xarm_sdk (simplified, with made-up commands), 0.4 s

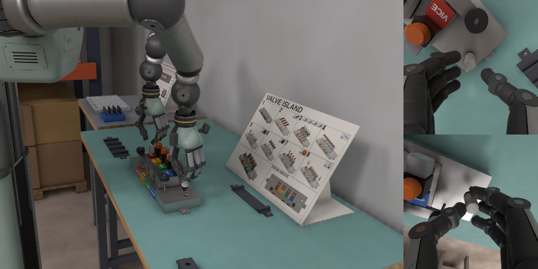R 453 -162 97, 2 0 -100, 74 -68 2, 14, tips 0 -14 144, 23 8 145, 0 17 148, -23 7 144. L 348 128 106, 0 1 -100, -87 50 1, 27, tips 0 23 145, 23 -22 146, 0 -21 146, -23 -21 147. Base. Camera 399 -1098 534, 10 94 -32, 100 -9 4
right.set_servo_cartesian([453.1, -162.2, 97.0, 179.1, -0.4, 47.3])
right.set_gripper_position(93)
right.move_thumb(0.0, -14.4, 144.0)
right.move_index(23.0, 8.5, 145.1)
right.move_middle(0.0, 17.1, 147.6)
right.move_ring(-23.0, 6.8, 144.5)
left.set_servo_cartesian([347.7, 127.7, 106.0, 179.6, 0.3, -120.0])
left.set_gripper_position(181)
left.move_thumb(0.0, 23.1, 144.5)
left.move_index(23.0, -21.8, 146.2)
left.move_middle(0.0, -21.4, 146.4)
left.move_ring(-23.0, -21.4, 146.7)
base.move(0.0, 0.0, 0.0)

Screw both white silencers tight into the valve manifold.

right.set_servo_cartesian([455.7, -161.8, 89.9, 176.3, 0.2, 59.5])
right.set_gripper_position(2)
right.move_thumb(0.0, -7.3, 140.8)
right.move_index(23.0, 7.7, 145.1)
right.move_middle(0.0, 4.2, 142.6)
right.move_ring(-23.0, 7.4, 144.5)
left.set_servo_cartesian([349.6, 129.5, 94.0, 179.9, 0.3, -108.8])
left.set_gripper_position(183)
left.move_thumb(0.0, 23.2, 144.4)
left.move_index(23.0, -21.9, 146.2)
left.move_middle(0.0, -21.5, 146.4)
left.move_ring(-23.0, -20.3, 146.3)
base.move(0.1, 0.0, 0.0)
